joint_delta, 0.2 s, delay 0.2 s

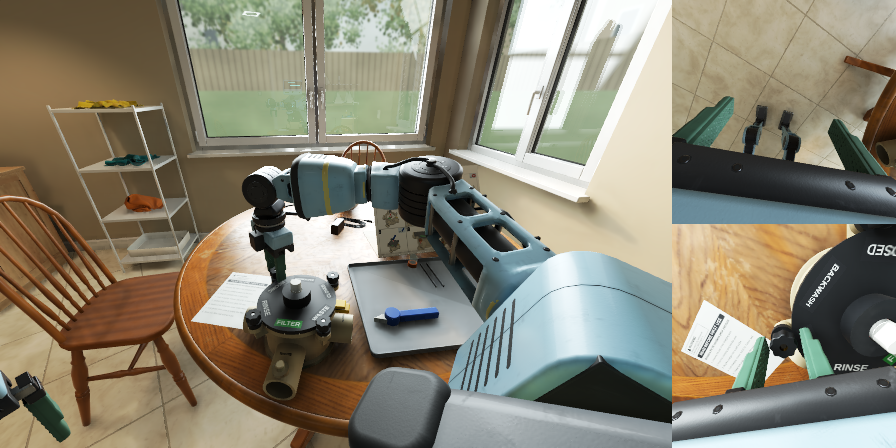R joints -42 126 70 79 101 -85 131, 582 -409 892, 0 0 -100, -96 30 0, 37. L joints 126 14 -85 84 94 -97 70, 538 30 928, 0 0 -100, 0 -100 0, 110. Torso joints 338. Base. Head -56 27. Camera 188 -76 1269, 50 -74 -45, -83 -56 0

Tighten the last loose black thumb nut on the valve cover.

R484496525501487491016500 B500500500 E500499
